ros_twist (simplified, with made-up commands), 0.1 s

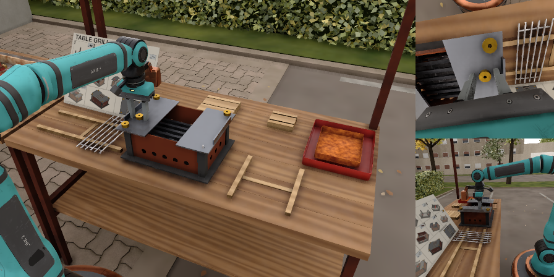R 540 122 148, 0 0 -100, -36 93 0, 39. Base. Camera -106 -711 796, 62 52 -59, 64 -77 0

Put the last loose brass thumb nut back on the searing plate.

twist: {linear: {x: 0.000, y: 0.000, z: 0.000}, angular: {x: 0.00, y: 0.00, z: 0.00}}
gripper: {position: 0.000}
cmd_vel: {linear: {x: 0.000, y: 0.000}, angular: {z: 0.00}}
